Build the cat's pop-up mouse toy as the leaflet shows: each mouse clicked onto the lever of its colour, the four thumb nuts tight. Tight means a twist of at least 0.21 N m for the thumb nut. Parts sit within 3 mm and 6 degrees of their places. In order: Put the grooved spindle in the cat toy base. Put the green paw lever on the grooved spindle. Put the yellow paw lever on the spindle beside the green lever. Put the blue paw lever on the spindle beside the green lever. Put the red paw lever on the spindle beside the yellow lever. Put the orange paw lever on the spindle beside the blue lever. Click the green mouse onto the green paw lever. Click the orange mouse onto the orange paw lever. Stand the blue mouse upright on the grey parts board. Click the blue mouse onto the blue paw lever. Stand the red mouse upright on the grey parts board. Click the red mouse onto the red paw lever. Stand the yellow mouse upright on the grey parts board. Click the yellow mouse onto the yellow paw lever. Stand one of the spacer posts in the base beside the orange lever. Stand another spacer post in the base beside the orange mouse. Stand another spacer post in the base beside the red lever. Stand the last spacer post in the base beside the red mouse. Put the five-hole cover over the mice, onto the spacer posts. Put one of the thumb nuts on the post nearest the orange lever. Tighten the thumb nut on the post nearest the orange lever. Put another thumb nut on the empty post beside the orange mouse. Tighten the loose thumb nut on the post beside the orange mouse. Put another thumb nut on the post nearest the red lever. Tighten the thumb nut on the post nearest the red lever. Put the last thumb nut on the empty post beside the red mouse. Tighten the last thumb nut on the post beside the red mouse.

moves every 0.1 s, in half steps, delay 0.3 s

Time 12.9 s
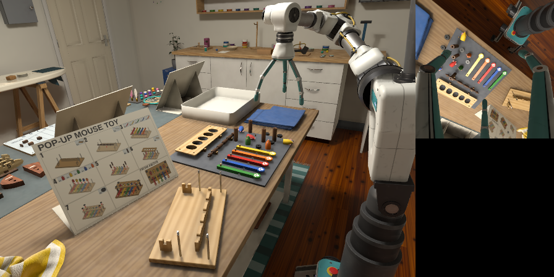C526 R567583504500600500460500408175t500404700i583548700m417548700e638526555

R502498498
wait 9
R501502496t500506500i495497500m505497500
R501504496t500512500i490494500m510494500
R501504496t500511500i490494500m510494500
Rt500511500i491495500m509495500
Rt500511500i490495500m510495500
Rt500511500i491495500m509495500
Rt500511500i491495500m509495500
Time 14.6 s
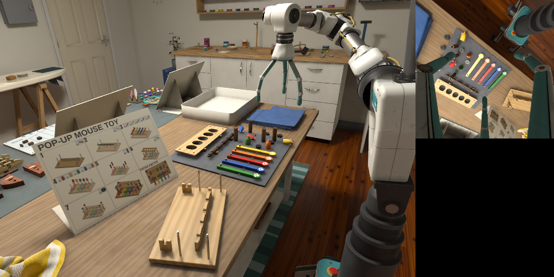C526 R567584504500600500460500408156t500415700i573542700m427542700e638526555

Rt500511500i491494500m509494500
Rt500511500i491494500m509494500
Rt500511500i490494500m510494500
R501496496t500511500i490495500m510495500
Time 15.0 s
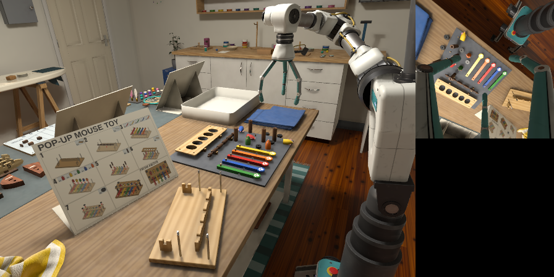C526 R567584504500600500460500408128t500430700i561536700m439536700e638526555

Rt500511500i490495500m510495500
Rt500512500i490494500m510494500
Rt500512500i490494500m510494500
Rt500512500i490494500m510494500
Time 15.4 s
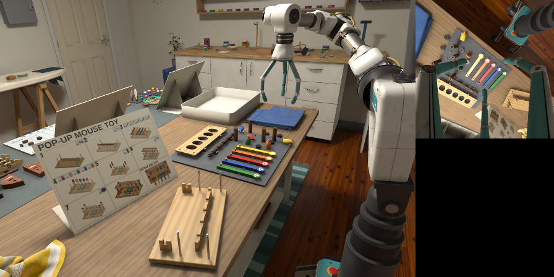C526 R567584504500600500460500408094t500448700i547527700m453527700e638526555

R501498496t500511500i489494500m511494500
Rt500506500i495497500m505497500
Rt500503500i495497500m505497500
Rt500506498i493496498m507496498
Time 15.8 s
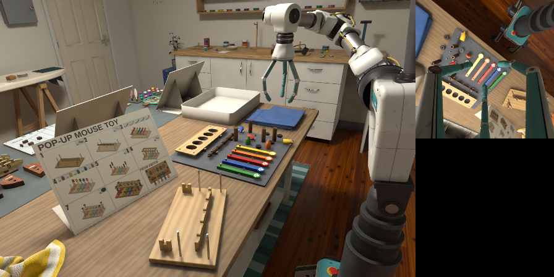C526 R567584504500600500460500408067t500462700i536521700m464521700e638526555

Rt500501500i498499500m502499500
R502500498e509496502
Re510488500
Rt500499500e510480500
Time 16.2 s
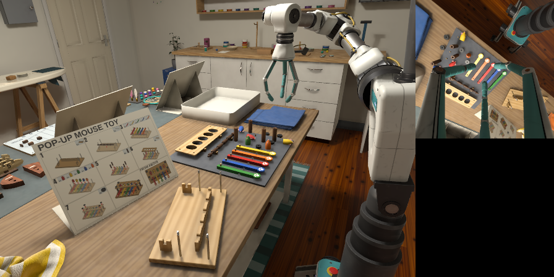C526 R567584504500600500460500408048t500470699i527515699m473515699e638526555

R501500496e510476500
Re510472500
Re510468500
Re512466500
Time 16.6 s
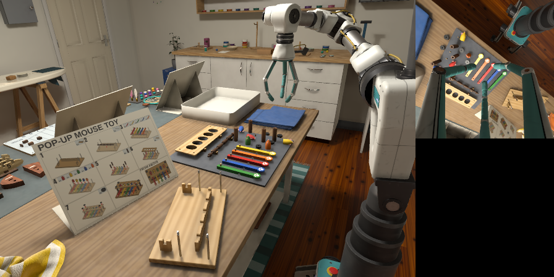C526 R568584504500600500460500408050t500469700i527516700m473516700e638523555

Re510468500
Re511470502
R502496498e509468502
Re509470502
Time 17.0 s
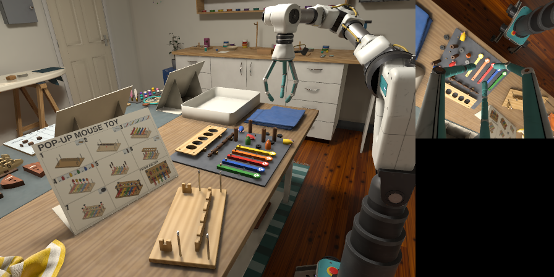C526 R567584504500600500460500408050t500469700i527516700m473516700e639517555

hold
Re508484500
R500496498
R500494498
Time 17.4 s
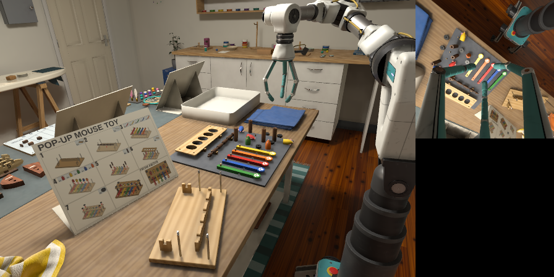C526 R568584504500600500460500408050t500469700i527516700m473516700e640510555

hold
hold
hold
B503506507
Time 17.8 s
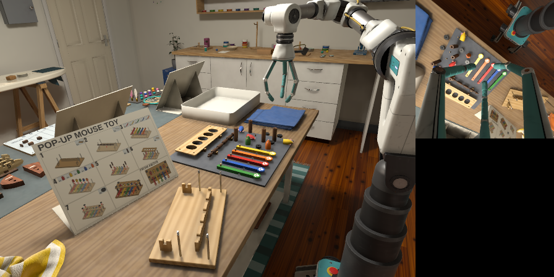C526 R567584504500600500460500408050t500469700i527516700m473516700e640508555

B508518523
B514531539
B517539548
B517539547
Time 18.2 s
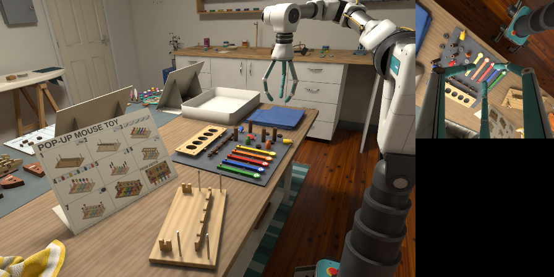C526 R563584501499600499463499407050t500469700i527516700m473516700e632508552

B513530537
B507514520
hold
hold
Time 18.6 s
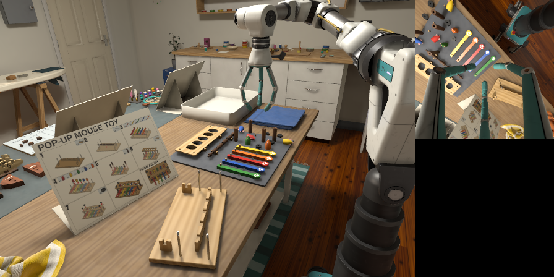C526 R540584478501600500475501403050t500469700i527516700m473516700e606506541

hold
hold
hold
hold
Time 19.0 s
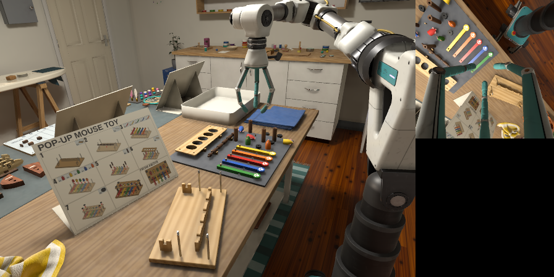C526 R538584477500600500477500403050t500469700i527516700m473516700e602509539

hold
hold
hold
hold
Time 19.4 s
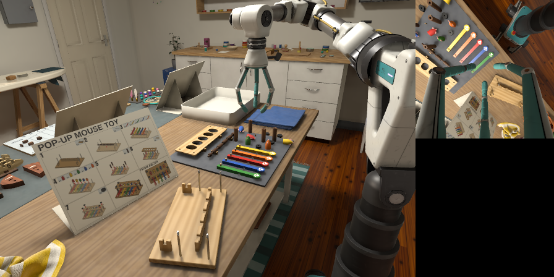C526 R538584477500600500477500403050t500469700i527516700m473516700e601508539

R494512518500498500500
R487528538500496500500
R475550568500492500500
R467568590500490500500
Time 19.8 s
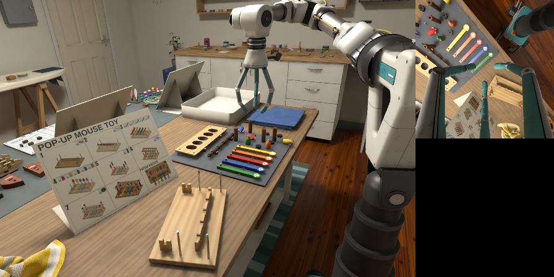C526 R538584477500600500477500403050t500469700i527516700m473516700e600508539

R463580607500490500500e532566522
R462584615502488502500e532566520
R460586619502488502500e522556514
R460586619502488502500e516542510
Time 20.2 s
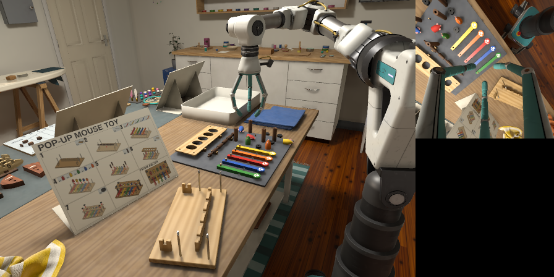C526 R533592488501600499481499402050t500469700i527516700m473516700e603514541

R460586619502488502500e510540508
R460586619502488502500e500542506
R460586617502488502500
R460586617502488502500
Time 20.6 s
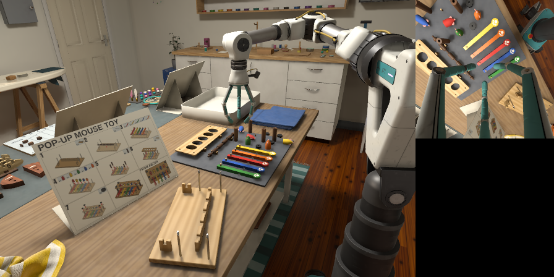C526 R526607508501600499488499401050t500469700i527516700m473516700e607523544

R460586615502488502500
R463586609502490502500
R471580588502492502500
R479568560
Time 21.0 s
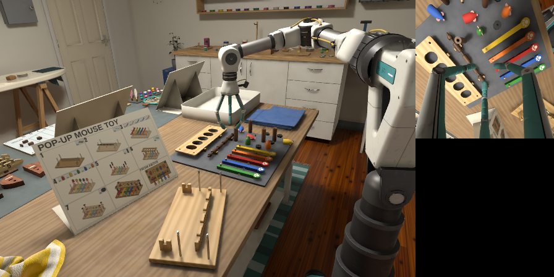C526 R519622528501600499495499400050t500469700i527516700m473516700e605529544

R488542532504496502500
hold
R500504502
hold
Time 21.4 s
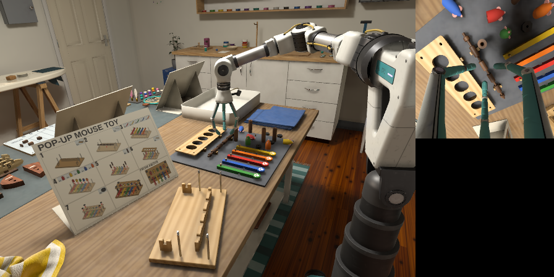C526 R514635542501600499499499400050t500469700i527516700m473516700e599533543

hold
hold
hold
hold
R500494496
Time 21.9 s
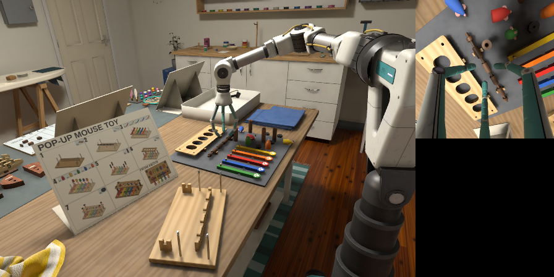C526 R514637543500600500500500400050t500469700i527516700m473516700e598534543

hold
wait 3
R504518490
R508542486498502500500
R508560486
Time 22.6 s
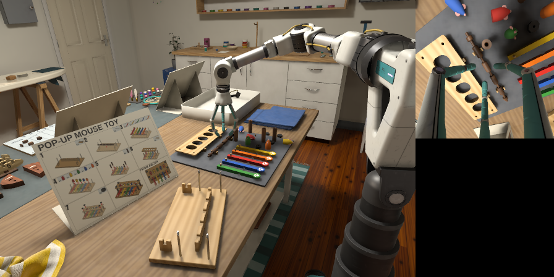C526 R514637543500600500500500400050t500469700i527516700m473516700e598534543

R506562490e484516496
R504544494e484510496
Re492508498
hold
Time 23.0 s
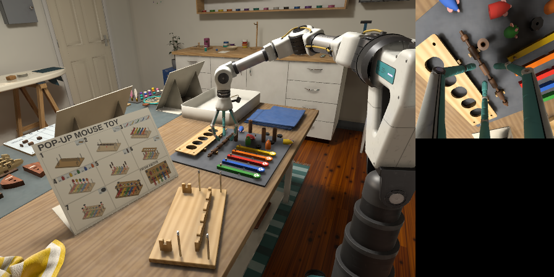C526 R514644542500600499499499400050t500469700i527516700m473516700e597535543

hold
R502498498
hold
hold
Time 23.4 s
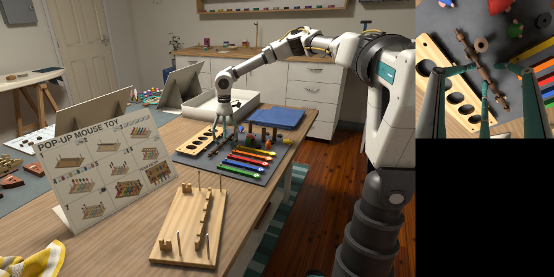C526 R515648541500600499499499400050t500469700i527516700m473516700e596537543

hold
R502500498
R502504498
R500508496
R500508496
R502510496
R502496498
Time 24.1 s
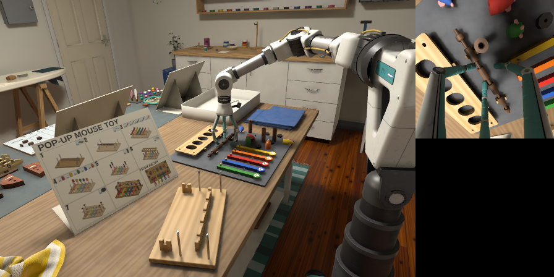C526 R515649541500600499499499400050t500469700i527516700m473516700e596537543

R502496498
hold
Ri499500500m499500500
hold
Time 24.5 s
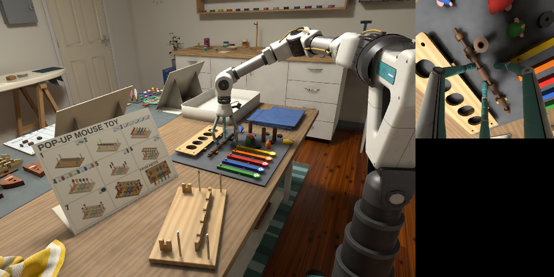C526 R515649541500600499499499400050t500468700i528516700m473516700e595537543

hold
hold
hold
hold
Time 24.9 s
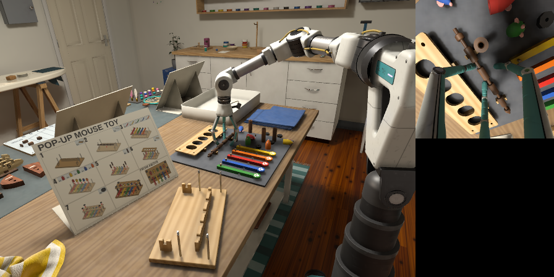C526 R515649541500600499499499400050t500468700i527516700m473516700e595537543

hold
hold
hold
R504490498500498502500
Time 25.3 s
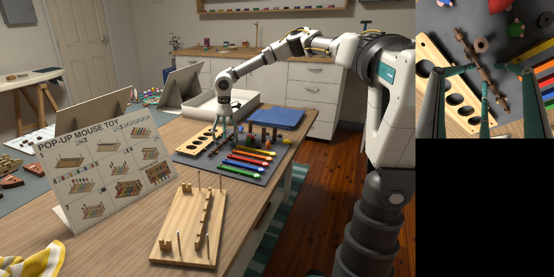C526 R515649541500600499499499400050t500468700i527516700m472516700e595537543

R504486498502498502500t500503500i497498500m503499500
R504486498t500505500i495497500m505498500
Rt500505500i495497500m505497500
R502494498t500505500i495497500m504497500
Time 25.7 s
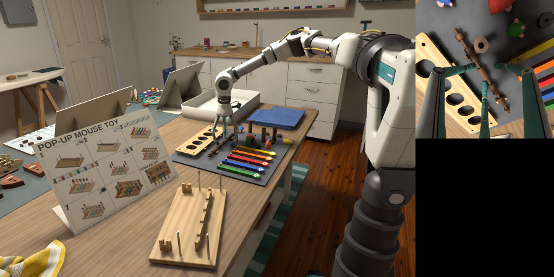C526 R515649541500600500500500400049t500469700i526515700m473515700e596537543

Rt500505500i495497500m504497500
Rt500501500i495497500m505497500
Ri495497500m500500499
Ri495497500
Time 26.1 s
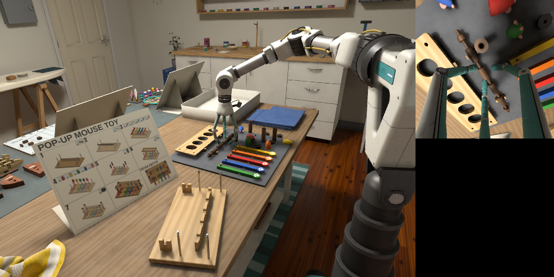C526 R515648541499600500500500400036t500475700i520512700m478513700e597537543

Ri495497500
Ri495497500
Ri495497500m499500501
Ri495497500
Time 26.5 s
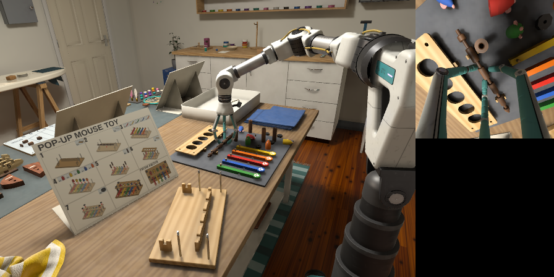C526 R515648541499600500500500400031t500475700i514508700m478513699e597537543

Rt500503499i497498499m502499500
Rt500508498i493496497m508496498
Ri493496496
R502496500t500508498i492494496m509495497
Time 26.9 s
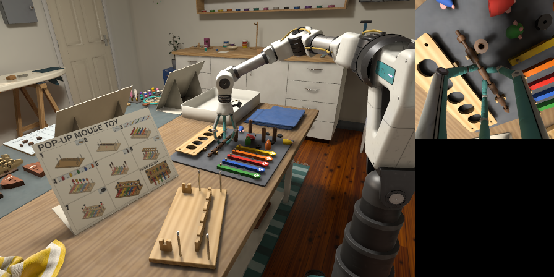C526 R515648541499600500500500400029t500475700i509506700m477513700e597537543

Ri492494496m509494497
hold
hold
hold
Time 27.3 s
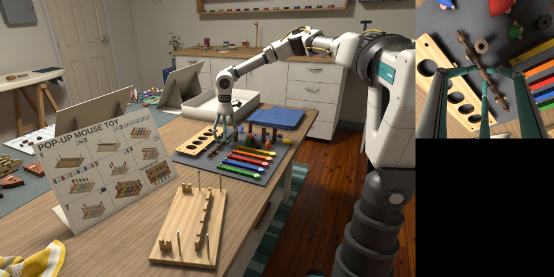C526 R515648542499600500500500400026t500477699i509506699m478513699e597537543

hold
hold
hold
hold
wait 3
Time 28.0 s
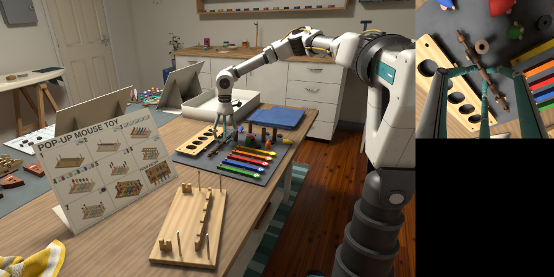C526 R515648542499600500500500400026t500477699i509505699m478512699e597537543

hold
R502474498
R500446494
R496410484500498500500
R492392466i492493496
R477404430500494500500
R465430394500492498500e460470489
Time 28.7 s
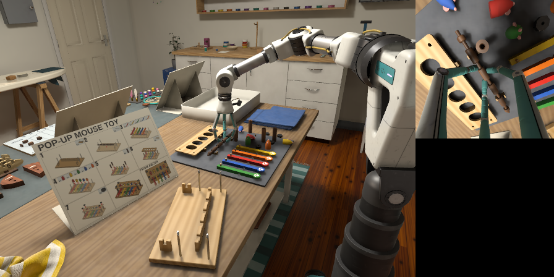C526 R515645542499600500500500400026t500477699i509505699m478512699e598536543

R454458369500488498500e434474481
R450474359500488498500e422478475
R450482355498486500500e418484471
R450486353498486500500e414486465
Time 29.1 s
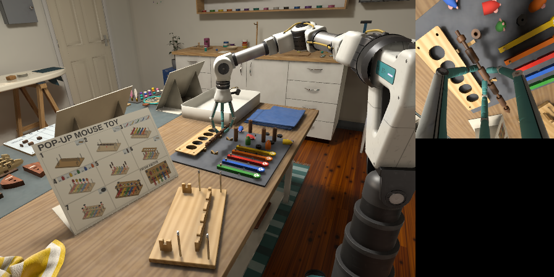C526 R512630533499600500503500400026t500477699i509505699m478512699e597531543

R450488353498486500500e409486459
R450488353498488500500
R450488355500488500500
R450486355500488500500
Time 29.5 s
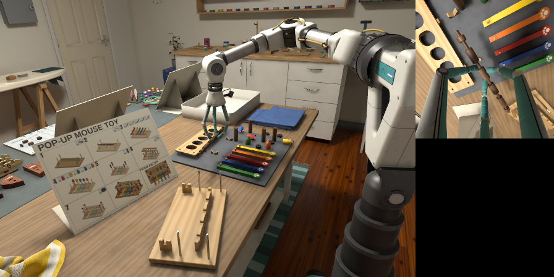C526 R503626509500600500510500401026t500477699i509505699m478512699e584527538

R450486355498488502500
R450488353498488502500e409496429
R450488353498486502500e409496421
R450488353498486502500e409498413
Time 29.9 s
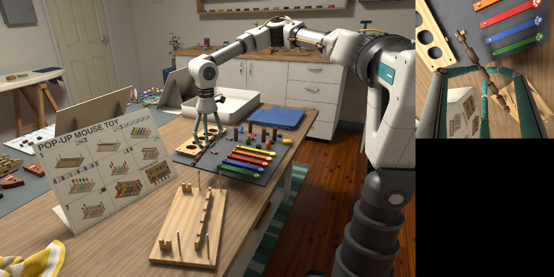C526 R494625485500600500518500402026t500477699i509505699m478512699e567525529

R450488353498488500500e415502409
R450488355500488502500
R450490355500488502500
R452498357500488502500i493493497m508493497
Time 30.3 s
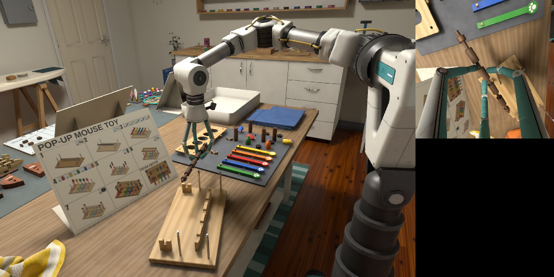C526 R486623461500600499525499403026t500477699i509505699m478512699e551524516

R456524367498488500500
R460552385498490500500
R475570420498492502500m508496498
R485570456t500508498i492493497m509496498
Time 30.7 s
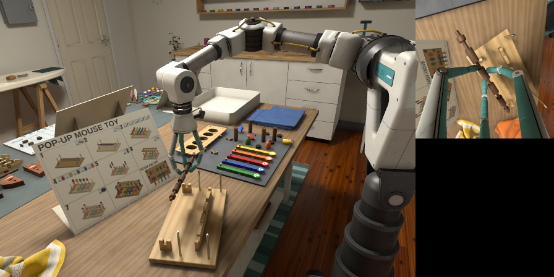C526 R477622438500600499531499405026t500476699i509505699m478512699e538524499

R498550484t500509497i490493496m511495497
R500526496500500502500t500508498i492494497m508495498
Rt500507498
hold
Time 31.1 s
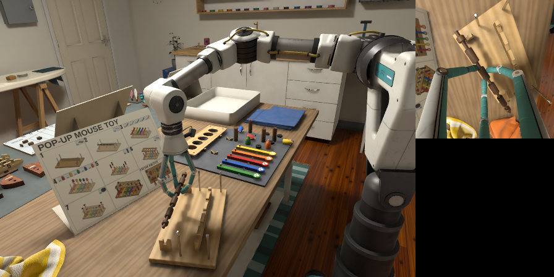C526 R472632423500600499536499407026t500477699i509505699m478511699e530532485

Ri491493496
hold
hold
R502498496
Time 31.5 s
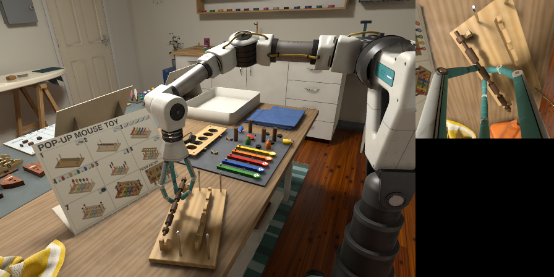C526 R471635422499600499536499407026t500477699i510505699m478512699e530534485

R504500494502502500500
R506504492502504500500
R506508490502506498500
R506510492
R504512494
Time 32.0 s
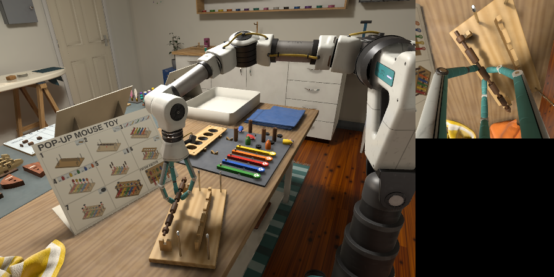C526 R471636422499600499536499407026t500477699i509505699m478511699e530534485

R504512498m509496498
R502512498
R502512498
R500512498
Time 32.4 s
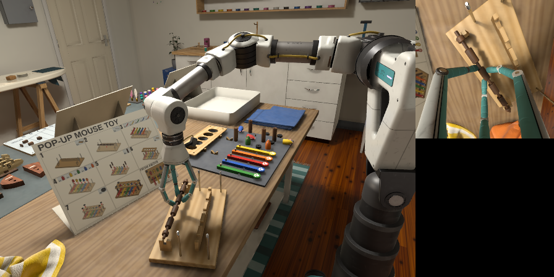C526 R472637421500600500534499406026t500477699i509505699m478511699e529535483

R500512498
R500512498
R502514498
R502512498
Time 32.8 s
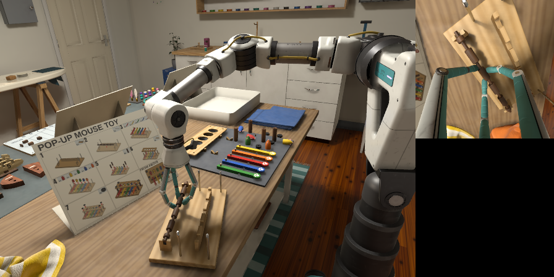C526 R472640421500600499534499406026t500477699i510505699m479512699e529536483

R502508498
R502504498
hold
Ri490495496
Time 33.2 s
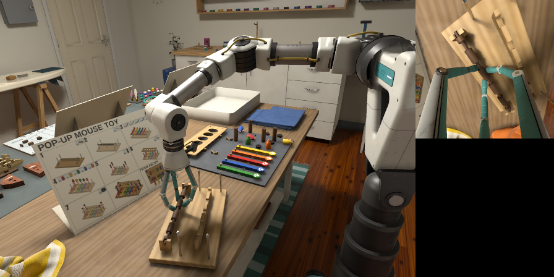C526 R472642421500600499533499406026t500477699i510505699m478512699e529538483

hold
Rt500508498i488494495m511494496
Rt500504499i494496497m506497498
Rt500501500i500499500m501500500
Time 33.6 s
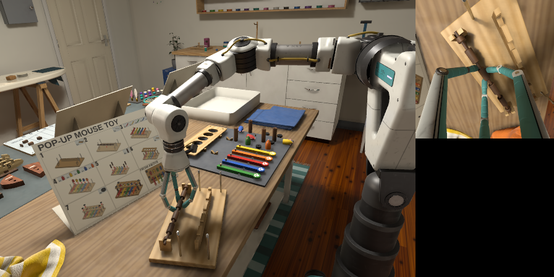C526 R472643421500600499533499406026t500477699i509504699m478512699e529538483

Rt500499500i501500500m499501500
Rt500498500i501501500m499501500
Rt500498500i502501500m498501500
Rt500497500i502502500m498501500
Rt500494500i509505500m495503500
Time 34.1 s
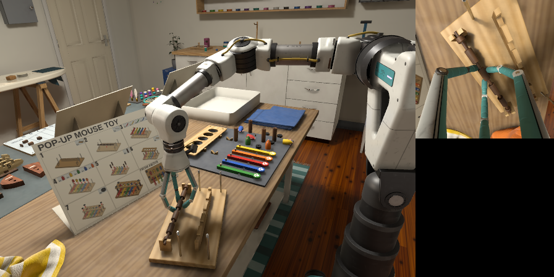C526 R472643421500600499534499406028t500476699i511505699m477513699e529538482

Ri513508500m497502500
Rt500498500i511507500m500501500
Rt500501500
R502486498
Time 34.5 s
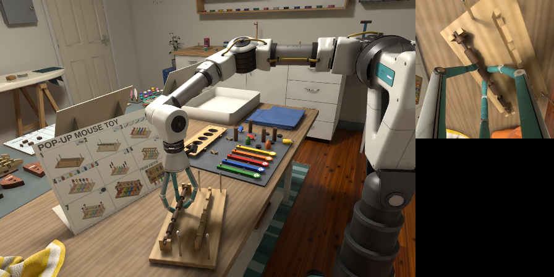C526 R472643421500600499534499406036t500472699i514508699m474514699e529538482

R502462498
R502428498
R502390498502498500500e508436508
R510370510502486500500
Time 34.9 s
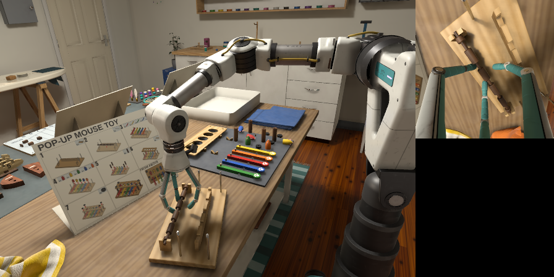C526 R472643421500600499534499406046t500470699i525514699m474515699e529538483

R526370530502464500500
R545402557500440500500t500503500i496498500m504498500
R561452581500416500500
R571498597500400498500t500503500i496498500m504497500
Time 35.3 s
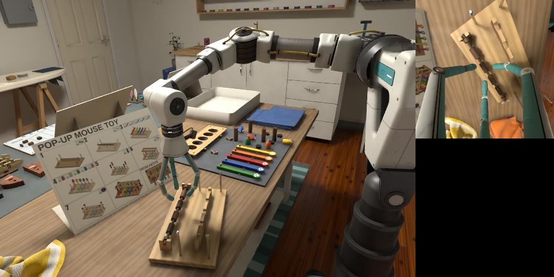C526 R472628421500600500535500406046t500470699i525514699m474515699e530529485

R575526603502392498500t500503500m503498500
R575536603502388498500t500503500i498499500
R577538603502388500500t500501500i497498499m503498499e571520593
R577540603500386500500t500505499i492495498m508495498e579518591
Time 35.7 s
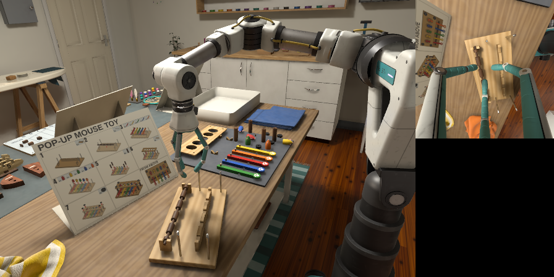C526 R481617433499600500570500429038t500474699i521512699m478513699e538523499

R577540605500386498500t500499501i501500501m500500501e585520589
R579540605502386498500t500503500i497498500m503498500
R577542605502388498500t500499501i504503501m496503501
R577540603502388500500
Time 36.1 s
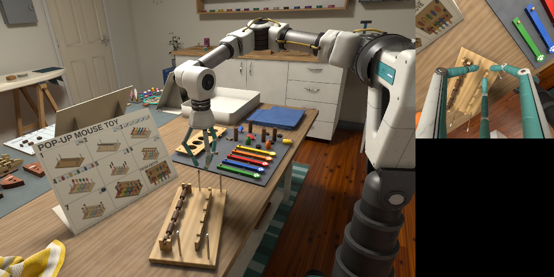C526 R493624451499600500599501485028t500477698i517510698m483510698e550526515

R577542603502388500500i503502501
R569544593502398500500e595524557
R555548573502420498500e573520541
R537542548500446498500e542516521
